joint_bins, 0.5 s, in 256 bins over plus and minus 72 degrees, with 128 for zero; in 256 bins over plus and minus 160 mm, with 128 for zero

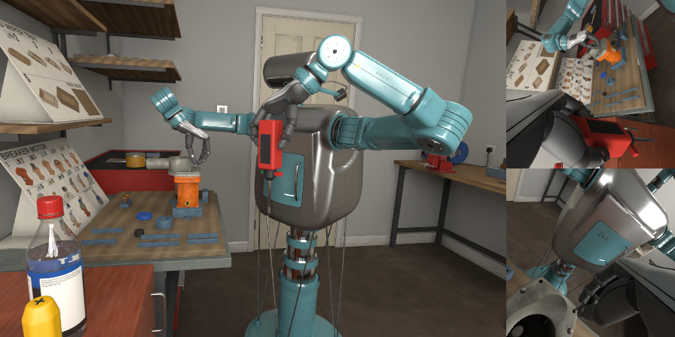R joints 99 36 -77 92 130 -103 -84, 404 -145 220, 0 0 -100, -87 50 0, 1, tips 16 38 125, 24 54 125, 6 53 125. L joints 109 69 -67 111 110 -77 -37, 459 270 325, 35 9 -93, -23 97 0, 36, tips 16 -21 124, 22 -72 126, 5 -72 126. Torso joints 296. Base. Camera 916 751 392, -64 -75 -19, -76 64 3

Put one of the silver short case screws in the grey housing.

125 128 127 129 126 130 127 0 128 128 128 128 128 128 128 128 128 128 128 128 128 128 128 128 57 128 128 128 128 128 128 128 128 128 128 128 128 128
